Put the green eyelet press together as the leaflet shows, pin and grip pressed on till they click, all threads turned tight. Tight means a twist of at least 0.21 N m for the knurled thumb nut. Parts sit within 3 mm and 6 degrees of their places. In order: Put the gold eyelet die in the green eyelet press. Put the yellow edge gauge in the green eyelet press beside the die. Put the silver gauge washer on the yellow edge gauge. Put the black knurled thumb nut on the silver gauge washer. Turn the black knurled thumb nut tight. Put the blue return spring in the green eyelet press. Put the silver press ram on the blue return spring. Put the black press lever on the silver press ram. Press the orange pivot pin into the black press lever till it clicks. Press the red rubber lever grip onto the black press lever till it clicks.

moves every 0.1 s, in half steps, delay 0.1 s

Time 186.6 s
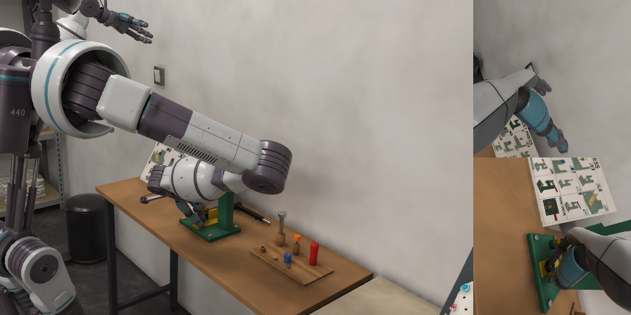C520 R480702639553584494521493597012t516538652i524584655m509556578e527614546 L411553768596527490504455411119t521514652i530370654m506370654e305618706

R498500501499500498500t501498500i500500499
R498500501t502491500i499505499m500499504
Rt504489500i498507499m500499507
Rt504493500m500500507
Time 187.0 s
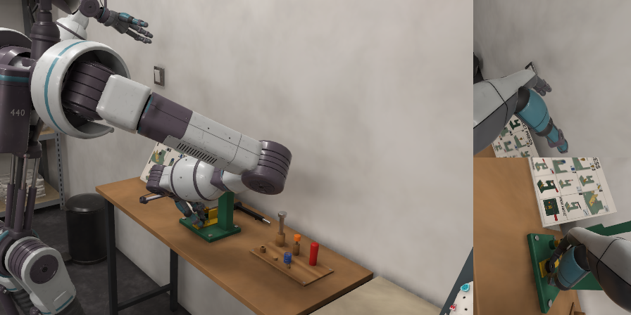C520 R480702639554584494522493597016t517534652i523586654m509555579e527615547 L411553768596527490504455411119t521514652i530370654m506370654e305618706

Rt503498501i500501501m500500508
R497498500t501497501i499503501m500500507
R490484501i500501500m500500505
R482468500500498500500
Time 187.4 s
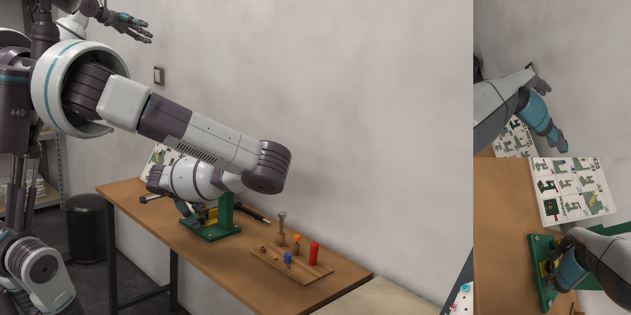C520 R480702639554584494522493597026t521526653i522592655m509554590e527615547 L411553768596527490504455411119t521514652i530370654m506370654e305618706

R485458489501490502500m500500501
R500460472501482504500m500500501
R530476446502474506500e524434396
R556496424504468505500e519418355
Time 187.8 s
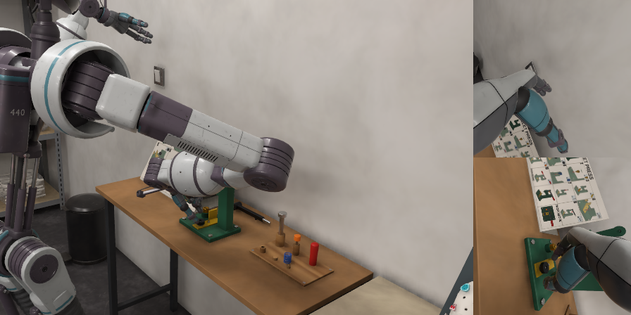C520 R477694637553585498515493599028t521525653i522592654m509554592e529611542 L411553768596527490503455411119t521514652i530370654m506370654e305618706

R571508411502466506500e506414333
R574510408502470506500e489416332
R576512410502472506500e475422343
R576512413501474504500
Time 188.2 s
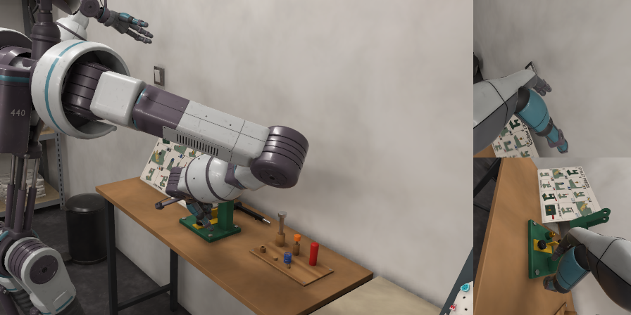C520 R492694618549586513490491599029t521524653i522592654m509554593e529590503 L411552768596527490503455411119t521514652i530370654m506370654e305618706

R578514413500474506500
R584510416500474506500
R586510419500472506500
R587508424498472504500
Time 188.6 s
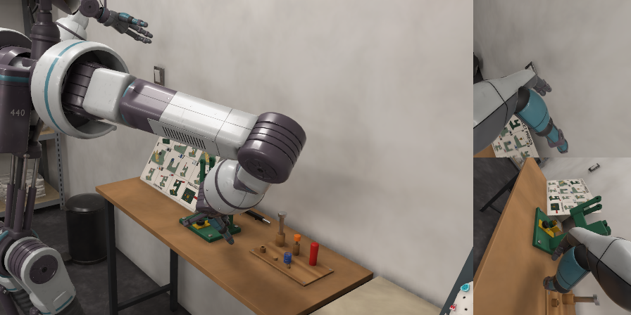C520 R509697601543587522471491595029t521524653i522592654m509554593e520577479 L411553768596527490503455411119t521514652i530370654m506370654e305618706

R587502432497472505500
R586498443495472507500
R592490457495470507500
R602480469492468506500
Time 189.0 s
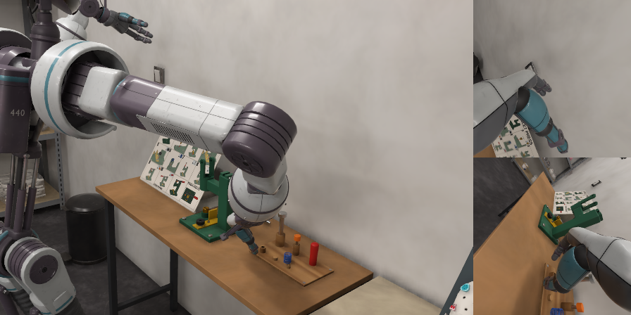C520 R526696589535589528452491587029t521524653i522592654m509554593e515571470 L411553768596527490503455411119t521514652i530370654m506370654e305618706

R610470478490468506500
R610466491490472506500
R585486502493480504500
R548520507494490502500
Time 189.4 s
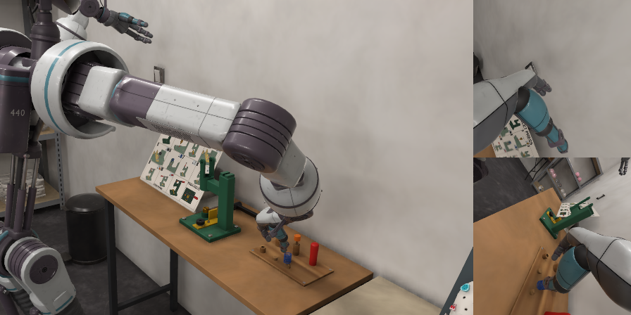C520 R548690585525592530434493575029t521524653i522592654m509554593e517572474 L411553768596527490504455411119t521514652i530370654m506370654e305618706

R516534507
hold
hold
hold
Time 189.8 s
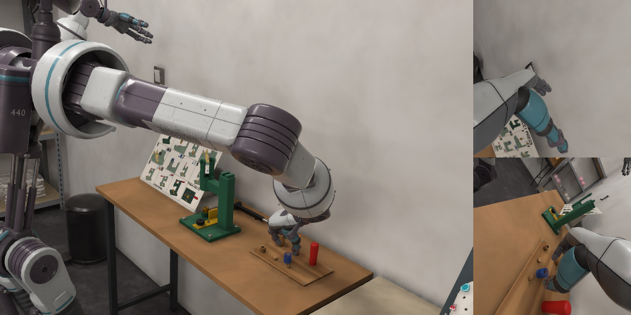C520 R551695587523593529432494573029t521524653i522592654m509554593e519574477 L411553768596527490504455411119t521514652i530370654m506370654e305618706

hold
hold
R501502502t501501500i500501501
R504510502t501505500i500498501
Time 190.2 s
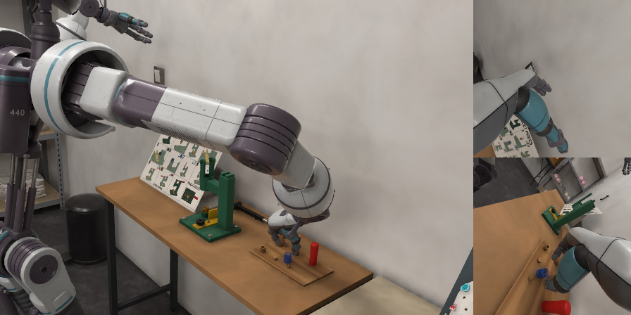C520 R551694586524593529433494574029t521524653i522592654m509554593e519574477 L411553768596527490504455411119t521514652i530370654m506370654e305618706

R507518502499500498500i500495500
R508528504t500501500i500498500
R508534506t500505499i501494499m500500499
R506536508t499501500i500498500m499500500
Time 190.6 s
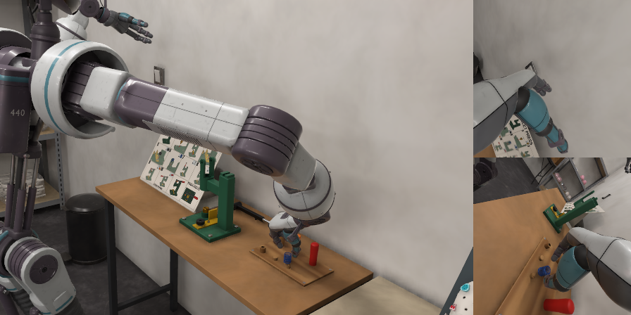C520 R552698587524593528432495574023t522528653i522590655m509554593e520576479 L411553768596527490504455411119t521514652i530370654m506370654e305618706

R507530505t500502499i500496499
R501516504t500499500i499500500m500500501
R500504500i500500501
Ri500501500
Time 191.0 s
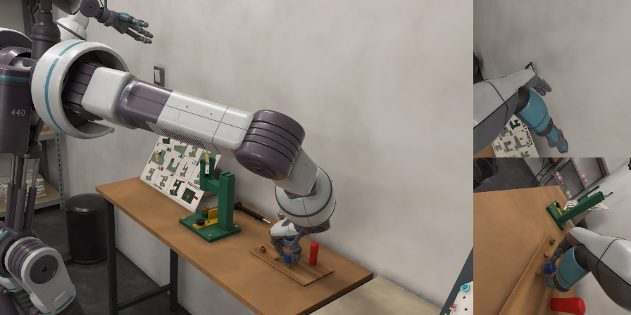C520 R553704588524593528432495574020t521530653i522587655m508554593e522579483 L411553768596527490504455411119t521514652i530370654m506370654e305618706

hold
Rt500501500i500497500
Rt500504500i500496500
Ri500496500
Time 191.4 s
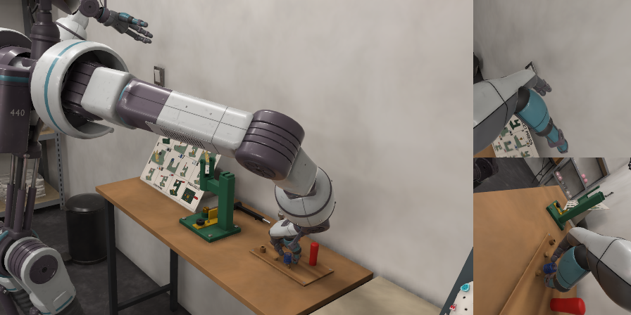C520 R553704588524593528432495574019t521530653i522586655m509554593e522579483 L411553768596527490504455411119t521514652i530370654m506370654e305618706

Rt500504500i501495500
Rt500503500i501495500
Rt500503500i501495500
Rt500503500i500495500
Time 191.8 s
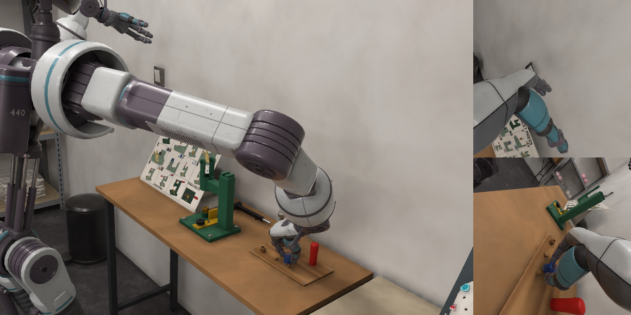C520 R553704588524593528432495574012t522535653i523581655m509554593e522579483 L411553768596527490504455411119t521514652i530370654m506370654e305618706

Rt500503500i500498500
Rt500504499i500495499m500500499
Rt501511497i502489496m500499496
Rt502516495i503483494
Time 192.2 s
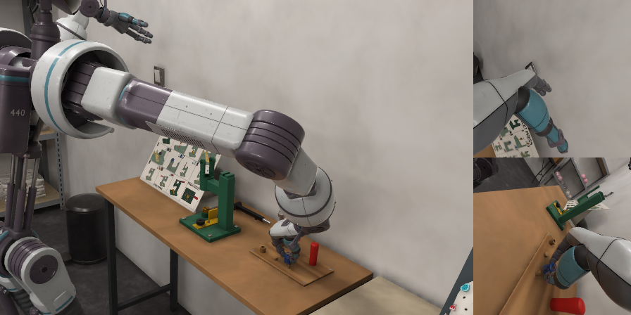C520 R553704588524593528432495574010t522536653i523578655m509554593e522579483 L411553768596527490504455411119t521514652i530370654m506370654e305618706

Rm500500496
Rt501517495m500500496
Rm500500496
Rm500500496
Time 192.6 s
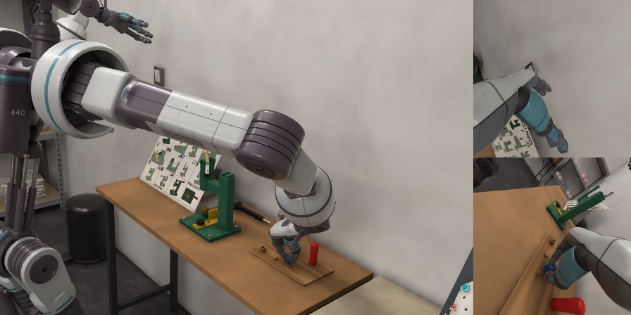C520 R553704588524593528432495574007t521538653i524576654m509554587e522579483 L411553768596527490504455411119t521514652i530370654m506370654e305618706

R500498500
R500484500m500500496
R498466501502502499500
R485446510506504498500m500500497
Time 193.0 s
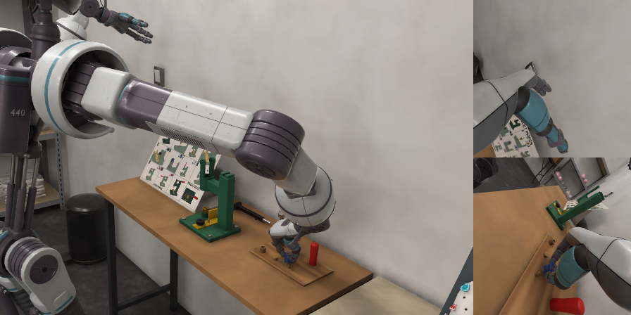C520 R553703588524593528432495574007t521538653i524576654m509554583e522578482 L411553768596527490504455411119t521514652i530370654m506370654e305618706

R466434521512506498500t503516495m500501498
R450430534519508497500
R439432546523512499500
R436434554526514499500
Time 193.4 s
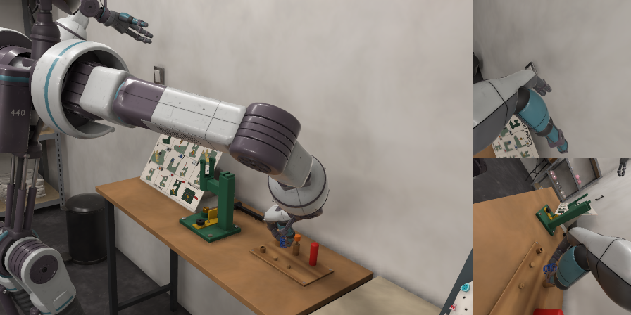C520 R547689592528590534436491576008t521538652i524576654m509555580e518573475 L411553768596527490503455411119t521514652i530370654m506370654e305618706

R441434557523514499500
R445434562520514499500
R448432565518514500500
R451432570517512501500
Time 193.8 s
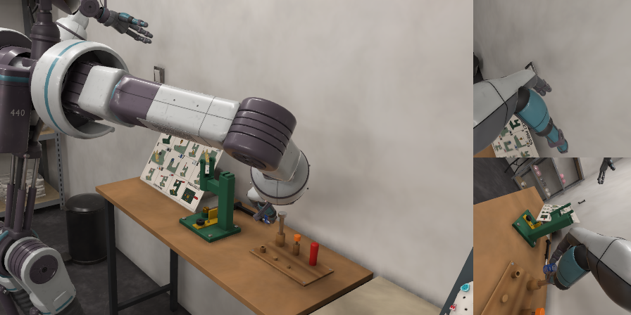C520 R533674607533583546445478581008t521538652i524576654m509555580e516570471 L411553768596527490503455411119t521514652i530370654m506370654e305618706

R454432573514512501500
R461440569508510501500
R469448563506508500500
R472452560503506500500
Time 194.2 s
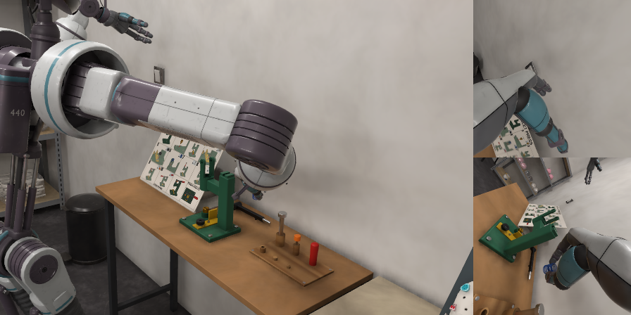C520 R524661621537579549453471583008t521538652i524576654m509555580e518572475 L411553768596527490504455411119t521514652i530370654m506370654e305618706

R472452560498502501500
R468454561496500501500
R459458566492498499500
R447458574486492499500
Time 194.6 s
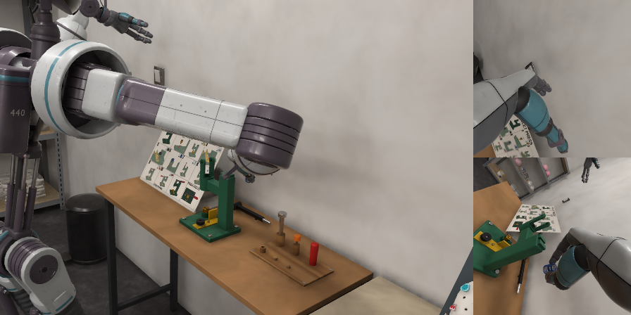C520 R517652634537581546454473585008t521538652i524576654m509555580e523574485 L411553768596527490504455411119t521514652i530370654m506370654e305618706

R434458574482486500500
R425462569480482501500t504516496m500501499
R418466561480478501500e533502598
R414468557479474502500
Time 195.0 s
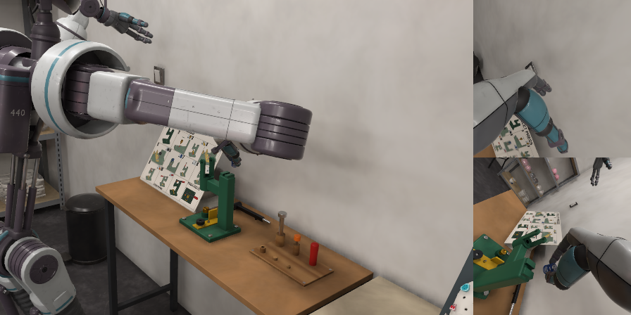C520 R505645647533586540447482583008t521538652i524576654m509555579e530574499 L411553768596527490504455411119t521514652i530370654m506370654e305618706

R412476551479472502500
R415484548480472501500
R440500537486478502500
R477522525
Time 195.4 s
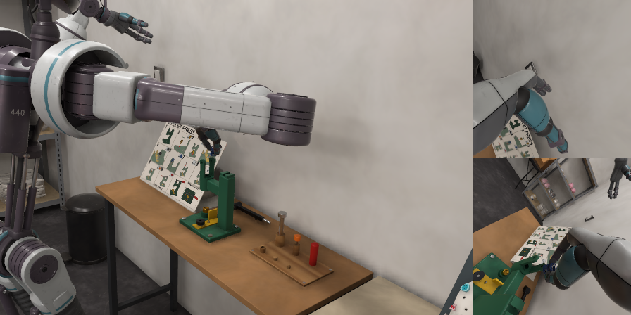C520 R486640658525591532431494572008t523538653i524576654m509556579e535574521 L411553768596527490504455411119t521514652i530370654m506370654e305618706

R503528510497498503500
R507516502
hold
hold
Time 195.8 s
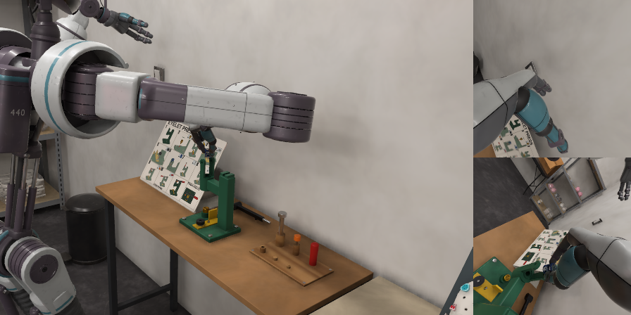C520 R484644661523593530428496569008t523538653i524576654m509556579e536575528 L411553768596527490504455411119t521514652i530370654m506370654e305618706

hold
R500500500
hold
hold
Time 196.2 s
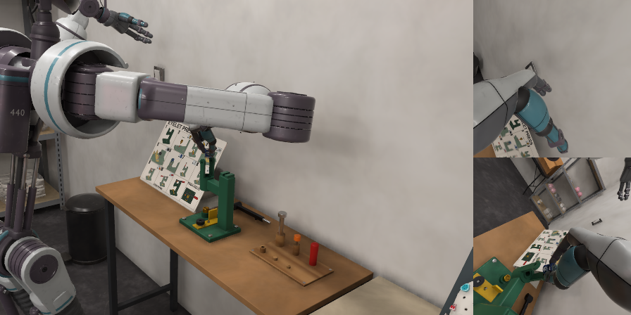C520 R484644661523593530428496569008t523538653i524576654m509556579e536575527 L411553768596527490504455411119t521514652i530370654m506370654e305618706

hold
R499508496502498499500
R499518493
R498526494
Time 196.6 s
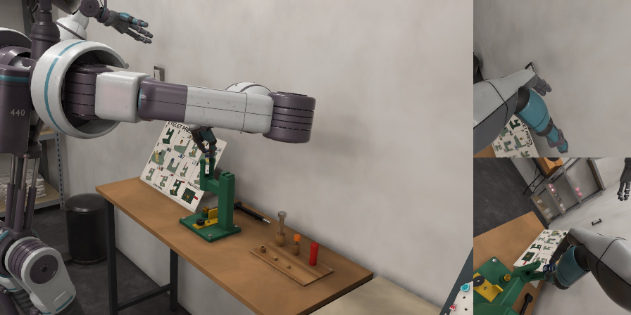C520 R484644661523593530428495569008t523538653i524576654m509556579e536575527 L411553768596527490504455411119t521514652i530370654m506370654e305618706

R499530498t501517495e500504503
R500538500
R503544500
R500550500
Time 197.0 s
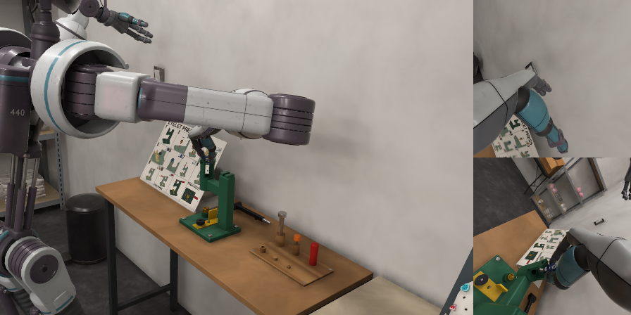C520 R484651660523592530427496569008t522538653i524576654m509556579e536577527 L411552768596527490504456411119t521514652i530370654m506370654e305618706

R500546500
R500536497
R502522499
hold
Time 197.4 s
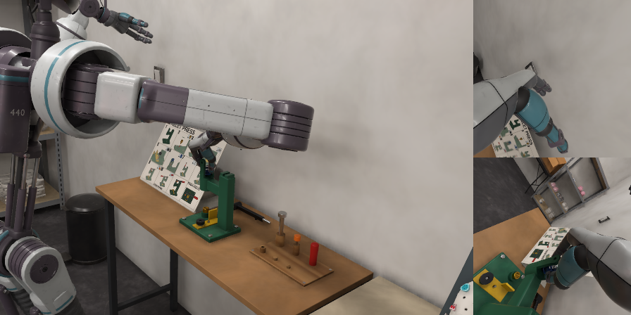C520 R484660660523592530427496569008t522538653i524576654m509556579e535581528 L411553768596527490504455411119t521514652i530370654m506370654e305618706

R500504500
hold
hold
hold
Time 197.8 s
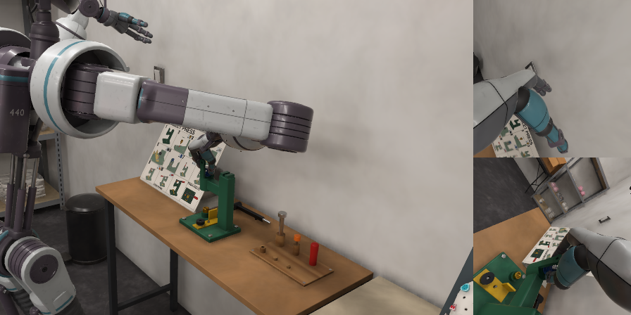C520 R483661660523592531427495569008t521538653i524576654m509556579e535581528 L411553768596527490504455411119t521514652i530370654m506370654e305618706

hold
R501504502498500501500t503512497i502488497
Rt501504499i500496499
Rt500499500i499500500
